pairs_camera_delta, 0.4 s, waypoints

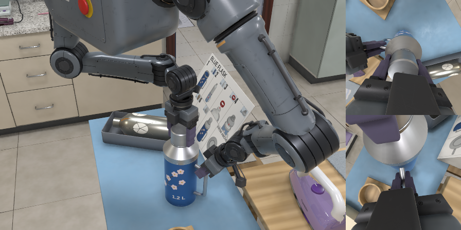R 91 179 1226, -45 45 77, 63 -45 63, 13. L 26 68 1211, 1 81 59, -74 -39 55, 64. Base. Camera 1030, -1 -81 -59

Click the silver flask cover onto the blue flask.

R: position x=+1 y=+0 z=+0 rotation rx=+0.2 ry=-0.1 rz=+0.1 grip=+22 | L: position x=+1 y=-2 z=-1 rotation rx=+0.0 ry=+0.1 rz=+0.0 grip=+21 | base forward=+0 left=+0 turn_left=+0.0
